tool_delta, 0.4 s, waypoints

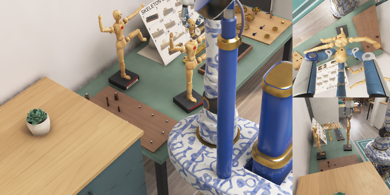R 102 960 1543, -1 100 0, -99 -1 15, 31, tips 0 -25 146, 20 11 146, -19 11 146. Base. Camera 2121, -5 65 75, 100 8 0

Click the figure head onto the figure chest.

R500499511500499500485t500515494i482488490m518488490 B500500500
